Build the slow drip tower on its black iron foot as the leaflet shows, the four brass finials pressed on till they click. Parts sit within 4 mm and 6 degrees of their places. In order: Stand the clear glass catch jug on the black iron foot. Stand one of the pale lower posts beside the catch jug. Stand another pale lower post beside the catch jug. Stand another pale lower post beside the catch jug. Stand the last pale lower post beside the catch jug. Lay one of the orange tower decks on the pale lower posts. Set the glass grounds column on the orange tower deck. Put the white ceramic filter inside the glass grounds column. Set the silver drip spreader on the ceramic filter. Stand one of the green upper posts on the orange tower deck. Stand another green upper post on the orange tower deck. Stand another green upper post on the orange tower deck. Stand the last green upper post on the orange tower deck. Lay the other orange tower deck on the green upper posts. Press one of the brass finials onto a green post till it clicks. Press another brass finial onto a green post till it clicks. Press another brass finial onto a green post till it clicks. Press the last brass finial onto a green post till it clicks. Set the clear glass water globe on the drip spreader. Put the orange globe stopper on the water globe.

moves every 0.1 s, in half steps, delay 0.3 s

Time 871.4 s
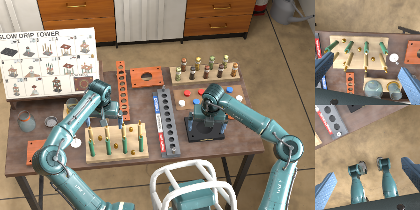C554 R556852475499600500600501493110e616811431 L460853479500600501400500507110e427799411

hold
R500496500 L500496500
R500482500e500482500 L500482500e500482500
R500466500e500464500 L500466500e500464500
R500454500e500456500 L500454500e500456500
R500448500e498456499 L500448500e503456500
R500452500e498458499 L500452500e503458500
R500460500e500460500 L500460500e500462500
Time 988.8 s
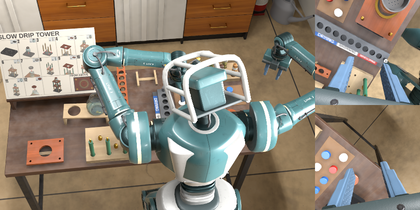C554 R638877563500600500588500452044e671815497 L528859519511599504534501406046e444800506

L400502480501522496500
L402504476501524496500
L405508473501524496500
L409520468499524494500
L413532462499524494500
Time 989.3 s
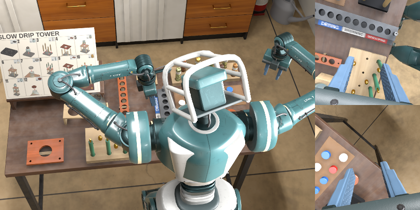C554 R638877563500600500588500452044e671815497 L500859514518598503512501401046e420810480

L424544455499524494500
L433552449499524494500
L440560447498524496500
L443562447498524496500
L450558450498522496500e514514418
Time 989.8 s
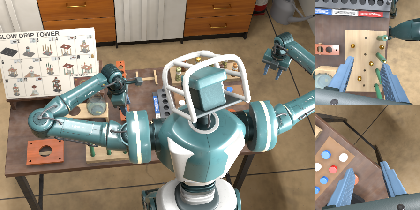C554 R638877563500600500588500452044e671815497 L476868503524597498489501401046e411821447

L458550456498518496500e515514436
L470536470500514497500
L480522483498508499500
L490510493
L497502498
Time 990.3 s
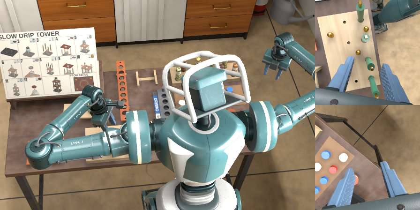C554 R638877563500600500588500452044e671815497 L462883490528596491469500405046e414824427

hold
hold
L502510501
L500522503
L499532502
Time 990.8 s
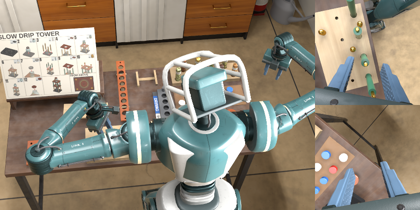C554 R638877563500600500588500452044e671815497 L460885488528596490467500406046e414824426

L499538502
L500540500
L500540500
L500540500
L500538500
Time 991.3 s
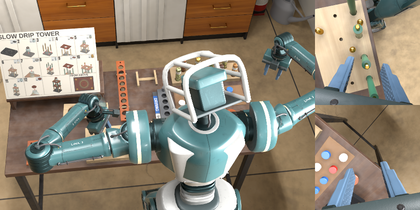C554 R638877563500600500588500452044e671815497 L460892489528596490467500406046e413824428

L500532500
L500524500
L500512500
hold
L498500499
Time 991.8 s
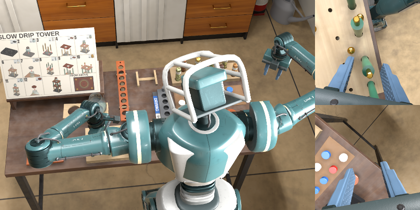C554 R638877563500600500588500452044e671815497 L460902489528596490467499406046e413824432

hold
L500500500501500498460
L502500501501500498460
L500500500500500500460
L500500500499500502467
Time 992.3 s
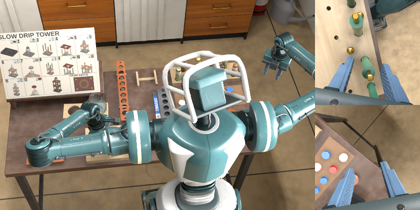C554 R638877563500600500588500452044e671815497 L460904489528596490467500406045e413824432

hold
L500500500
L500498500
L500486500
L500470500
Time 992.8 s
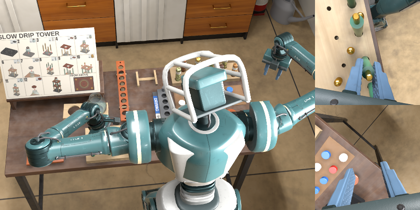C554 R638877563500600500588500452044e671815497 L460904489528596490467500406016e413824432

L500444500
L500418500
L500402500e508508473
L502396501
L506394505
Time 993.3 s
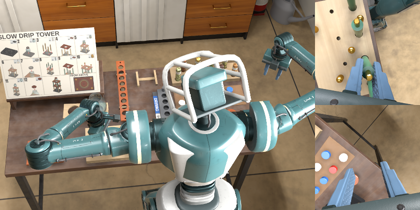C554 R638877563500600500588500452044e671815497 L460894489528596490467500405016e414823428

L516398512
L540416530
L563438550
L577466563
L585488567
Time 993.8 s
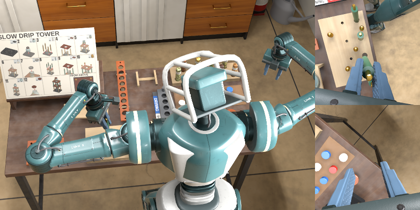C554 R638877563500600500588500452044e671815497 L463866491528596491468500405016e412823433

L587498568e513468625
L585500569
L585500569501500498500
L587500568
L585500569
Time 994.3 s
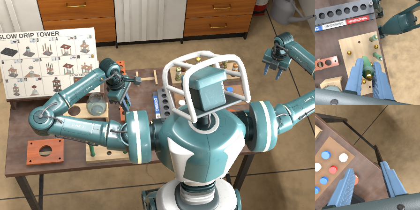C554 R638877563500600500588500452044e671815497 L483860506527596490467499406016e413816462

L585500569e564480598
L587500571501500498500
L587500571
L588502569
L588502566
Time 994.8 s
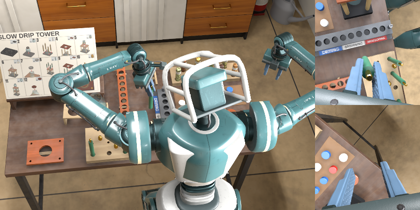C554 R638877563500600500588500452044e671815497 L509859527527596489467499406016e432810497

L593500556
L600500543e589494552
L604500526e590490543
L607498508e587490533
L607496491501500498500e588490526
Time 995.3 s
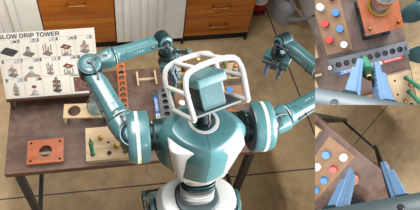C554 R638877564500600500588500452044e671815497 L535859543527596489467499406016e456809516

L606496480
L598498476
L587496478
L562496484
L537498491
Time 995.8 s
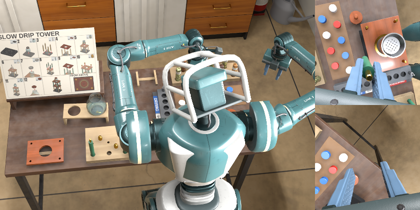C554 R638877563500600500588500452044e671815497 L562859542527596490467499406016e476807522

L518500496
hold
hold
hold
L506500502
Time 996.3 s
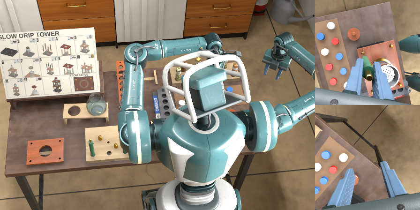C554 R638877563500600500588500452044e671815497 L577858538528596490467500406016e489806522

L515502504
L518506503502500501500
L513508502
L507506500
L502502501
hold
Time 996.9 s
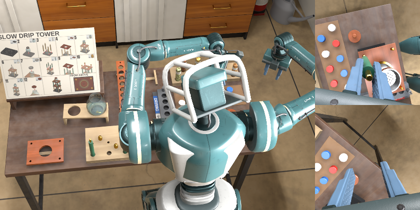C554 R638877563500600500588500452044e671815497 L580859539527596491467501406016e493806522

hold
L500504500
L502508501
L503512500
L501514498
L498516499
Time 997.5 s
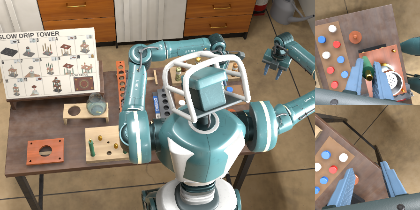C554 R638877563500600500588500452044e671815497 L580860539527596491467501406016e493807523

L499516502
L500516500
L500512500
L500506500
L500502500
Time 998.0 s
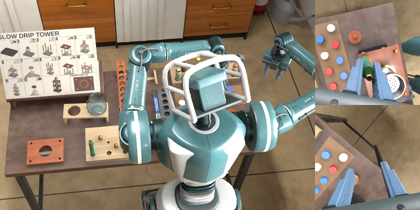C554 R638877563500600500588500452044e671815497 L581864539528596491467501406016e493809523

hold
hold
L500500500500500500517
hold
hold
hold
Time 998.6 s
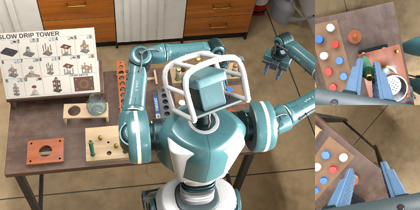C554 R638877563500600500588500452044e671815497 L581866539527596491467501406016e493810523

hold
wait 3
L500488500
L500472500
L500448500
L499424502
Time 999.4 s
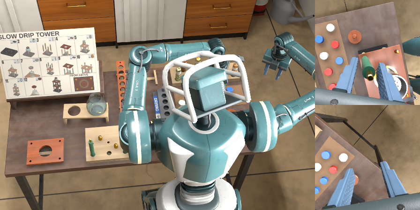C554 R638877563500600500588500452044e671815497 L581865539527596491467501406033e493809523

L497408500
L488410496502502501513
L456452482500506503500
L423498469500506503500
L407524464500504503500
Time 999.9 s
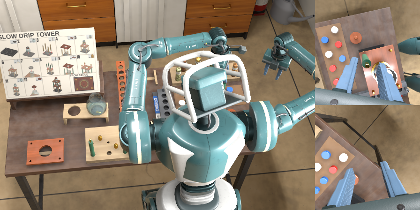C554 R638877563500600500588500452044e671815497 L580846538528596491467501406034e493799521

L405532463500506503500e407506487
L406534462500506503500e407506480
L406532462500504503500
L405534460499504504500
L405534460499506504500
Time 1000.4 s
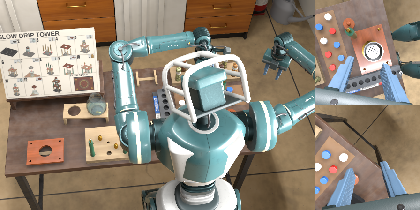C554 R638877563500600500588500452044e671815497 L558847530525596491462501408046e468800518

L406534462500506503500
L406534462500506503500
L405534463499506504500e422520444
L407532464499504504500e424518435
L408530463500504503500e425522426
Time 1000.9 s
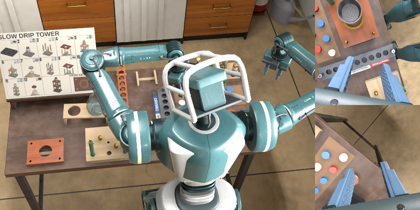C554 R638877563500600500588500452044e671815497 L532856520522597491458501409046e444806507

L406532462500506503500
L406532462501506506500
L408530463
L408530463500504503500
L407532464500506503500
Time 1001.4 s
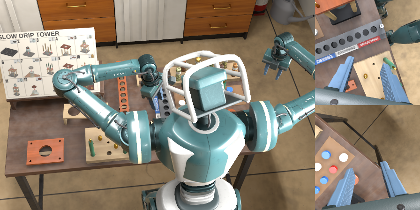C554 R638877563500600500588500452044e671815497 L505865510519598491453501412046e423813486

L407530464501506506500
L408530463502506504500
L407530464500504503500
L407530464500504503500
L407530464501506506500
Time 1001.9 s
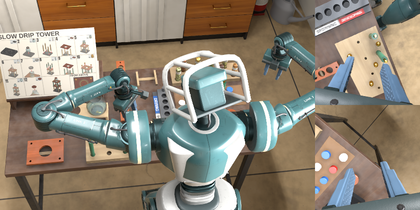C554 R638877563500600500588500452044e671815497 L482873501517598491450501414046e413819461

L407530464e521514403
L414528468500504503500
L426524472502504504500
L446518479500504503500
L467510487
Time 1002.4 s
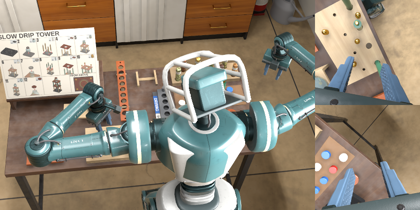C554 R638877563500600500588500452044e671815497 L453882491514599491446500416046e414824425

L485504496
hold
L500500500
hold
L500502500
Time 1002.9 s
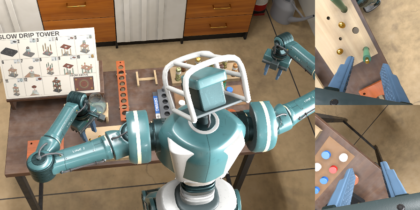C554 R638877563500600500588500452044e671815497 L443885487513599491444500417046e416824419

L500510500
L500522500
L498532499
L498538499
L500540500
L502538501e498504509
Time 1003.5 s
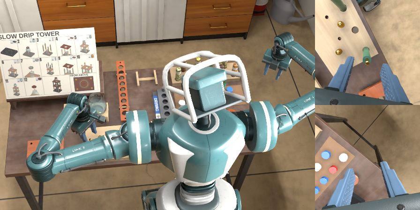C554 R638877563500600500588500452044e671815497 L443889487513599491444500417046e416824419

L500538500e498508509
L500538500502500501500e497502510
L500534500
L500524500
L500512500
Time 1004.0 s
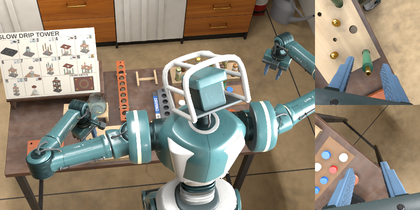C554 R638876563500600500588500452044e671815497 L442900487513599491444500417046e415824422

hold
L500500500
hold
L500500500500500500460
L500500500500500500460
L500500500500500500460
L500500500500500500466
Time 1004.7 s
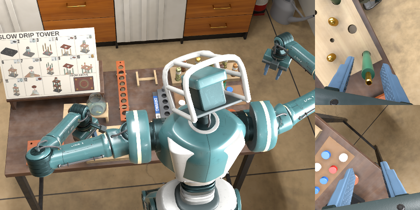C554 R638877563500600500588500452044e671815497 L442904487512599492444500417046e415824424

hold
hold
L500498500
L500488500
L500472500
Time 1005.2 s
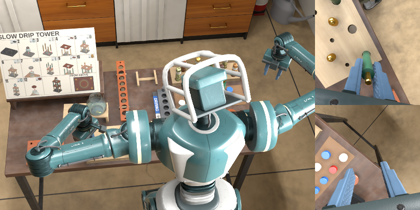C554 R638877563500600500588500452044e671815497 L442904486512599492444500417017e415824424

L500446500
L508428503
L536436515
L569452532
L586464542
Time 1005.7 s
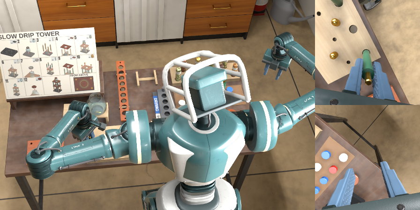C554 R638877563500600500588500452044e671815497 L442898487512599492444500417016e416824421

L590472543
L591474542
L593472543
L593472543e507482623
L591472542e517476620
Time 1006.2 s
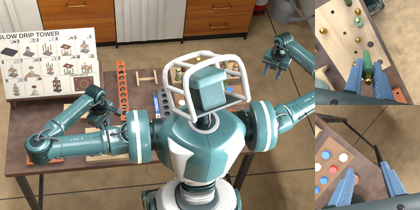C554 R638877563500600500588500452044e671815497 L460884495512599492444500417016e412823438

L591472542500500497500e531472621
L592472544e541478619
L592472544e553474613
L590474543e560476603
L592472544
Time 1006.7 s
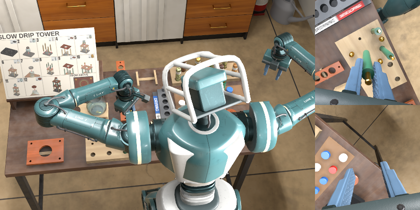C554 R638877563500600500588500452044e671815497 L489876507512599491444500417016e418816479

L593472543
L593474543
L590472543
L590472543e584478558
L590472543e587478551
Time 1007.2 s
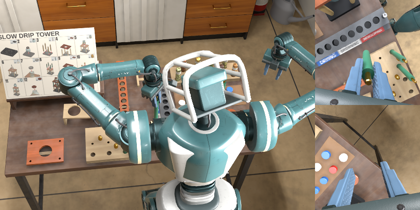C554 R638877563500600500588500452044e671815497 L512869518512599491444500417016e434811501

L584474541e581484541
L573478535e570488530
L552484524
L531490516
L514496508
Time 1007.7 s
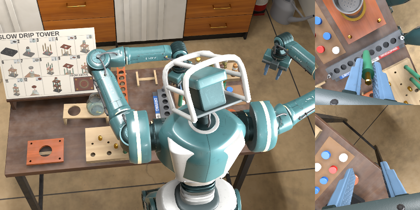C554 R638877563500600500588500452044e671815497 L538861529512599491444500417016e458806516

hold
hold
hold
hold
L506500502
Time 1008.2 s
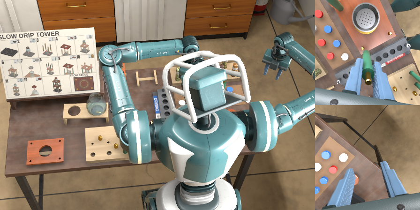C554 R638877563500600500588500452044e671815497 L546859533512599492444500417016e466805519

L514500505
L515504506
L512508504502500501500
L506506502
hold
hold
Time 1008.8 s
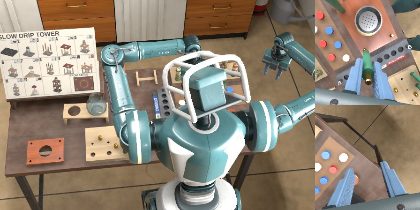C554 R638877563500600500588500452044e671815497 L549859534512599492444500417016e469805520

L500504500
L501508498
L501512498
L500514500
L500516500
